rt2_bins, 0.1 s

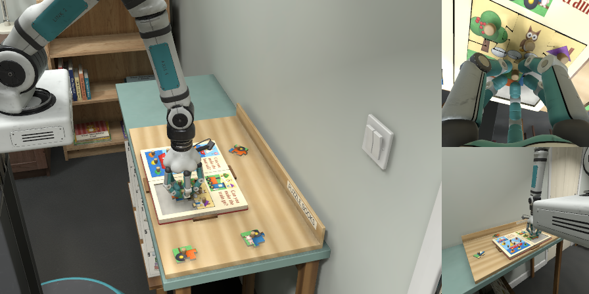R 442 -83 54, 0 0 -100, -54 -84 0, 25, tips 0 -21 145, 19 -6 146, 12 17 145, -12 16 145, -20 -6 145. Base. Camera 228 -1215 911, 24 82 -53, 96 -27 1

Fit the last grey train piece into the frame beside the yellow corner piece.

0 128 128 133 128 128 128 212 128 127 127 128 128 127 129 129 126 128 129 127 127 128 128 128 128 128
